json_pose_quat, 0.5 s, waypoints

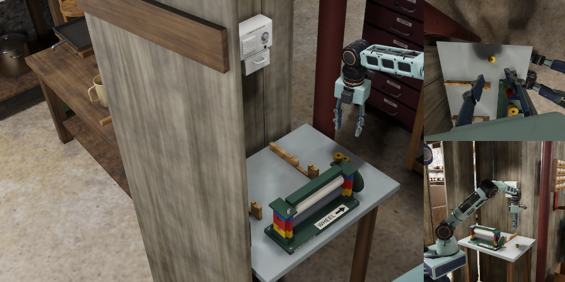R 593 -105 951, 0 0 -100, -90 -44 0, 57. Base. Camera -433 871 2114, 69 -32 -65, -48 -87 -8
{"arm": {"position": [0.593, -0.105, 0.951], "rotation": [0.001, -0.849, 0.528, 0.001], "gripper": 0.057}, "base": [0.000, 0.000, 0.000]}

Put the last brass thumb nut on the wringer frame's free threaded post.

{"arm": {"position": [0.607, -0.122, 0.882], "rotation": [-0.001, -0.984, 0.177, -0.003], "gripper": 0.060}}
